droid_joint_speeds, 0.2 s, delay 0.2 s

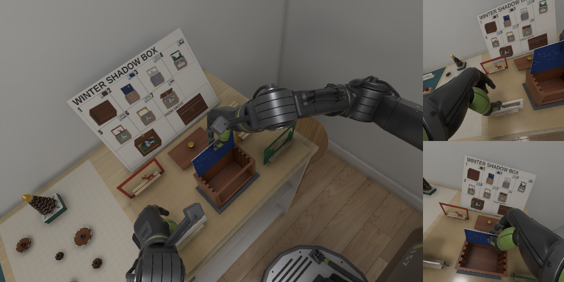R joints 65 21 -56 111 37 -94 86, 513 5 209, 9 40 -91, 98 -18 1, 0, tips 15 39 124, 17 51 125, 6 45 63, -10 42 56, -22 42 51. L joints 33 48 -25 131 42 -90 64, 454 198 163, 10 -30 -95, -98 -18 -5, 20, tips 15 -22 124, 15 -71 126, 6 -43 74, -10 -41 66, -21 -39 60. Torso joints 449. Base. Camera 229 161 728, 48 -26 -84, -66 -74 -15

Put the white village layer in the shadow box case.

[0.00, 0.00, 0.00, 0.00, 0.00, 0.00, 0.00, 1.00, 0.000, 0.000, 0.000, 0.000, 0.000, 0.000, 0.000, 0.000, 0.000, 0.000, 0.000, 0.000, 0.000, 0.000, 0.000, 0.00, 0.00, 0.00, 0.00, 0.00, 0.00, 0.00, 0.79, 0.000, 0.000, 0.000, 0.000, 0.000, 0.000, 0.000, 0.000, 0.000, 0.000, 0.000, 0.000, 0.000, 0.000, 0.000, 0.000, 0.000, 0.000, 0.00]
